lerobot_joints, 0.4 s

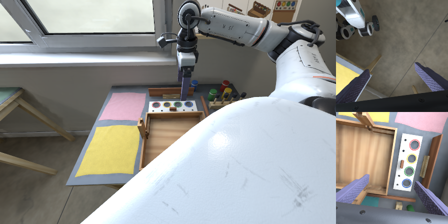R joints 101 75 -89 111 -83 100 -14, 395 -378 225, -1 0 -100, 77 -64 0, 128. L joints -9 110 21 121 112 -89 36, 341 371 262, 0 0 -100, 0 100 0, 128. Torso joints 346. Base. Head -42 50. Camera 127 -52 550, 48 -43 -77, -67 -74 0
{"right_j1.pos": 100.8, "right_j2.pos": 75.1, "right_j3.pos": -88.6, "right_j4.pos": 110.8, "right_j5.pos": -83.2, "right_j6.pos": 100.5, "right_j7.pos": -13.7, "right_grip.pos": 100, "left_j1.pos": -8.9, "left_j2.pos": 109.7, "left_j3.pos": 20.6, "left_j4.pos": 120.6, "left_j5.pos": 112.3, "left_j6.pos": -89.3, "left_j7.pos": 35.6, "left_grip.pos": 100, "t1.pos": 345.5, "forward.pos": 0.0, "left.pos": 0.0, "turn_left.pos": 0.0, "pan.pos": -42.0, "tilt.pos": 50.1}

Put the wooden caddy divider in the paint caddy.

{"right_j1.pos": 97.0, "right_j2.pos": 63.4, "right_j3.pos": -91.7, "right_j4.pos": 105.1, "right_j5.pos": -85.8, "right_j6.pos": 95.2, "right_j7.pos": -8.4, "right_grip.pos": 100, "left_j1.pos": -9.1, "left_j2.pos": 109.6, "left_j3.pos": 20.5, "left_j4.pos": 120.7, "left_j5.pos": 112.0, "left_j6.pos": -89.1, "left_j7.pos": 35.6, "left_grip.pos": 100, "t1.pos": 347.4, "forward.pos": 0.1, "left.pos": 0.1, "turn_left.pos": 0.0, "pan.pos": -42.0, "tilt.pos": 50.1}
